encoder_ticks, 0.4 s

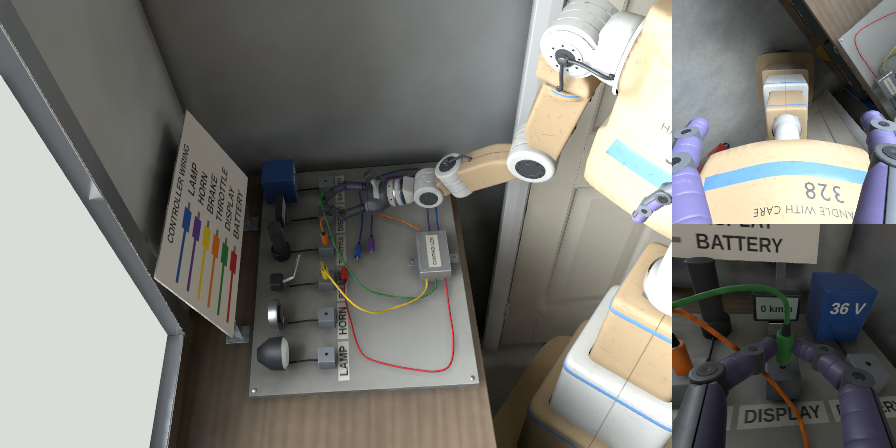R joints -5 3 74 55 -19 20 84, 189 -714 936, 53 -82 -23, -83 -55 3, 9, tips 0 -13 146, 0 13 146. L joints 161 -12 -117 81 -48 74 -75, 284 -3 1446, 0 0 -100, 0 -100 0, 126, tips 0 75 146, 0 -74 147. Torso joints 737. Base. Camera 851 -1 2090, -42 -45 -79, -63 77 -10
1986,2087,2887,2672,1833,2280,3005,9,0,-13,146,0,13,146,3875,1913,711,2974,1497,2890,1197,126,0,75,146,0,-74,147,737,0,0,2048

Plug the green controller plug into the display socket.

1988,2098,2882,2641,1834,2298,3001,0,0,-4,143,0,1,142,3875,1913,711,2974,1497,2890,1196,126,0,75,146,0,-74,147,737,0,0,2048
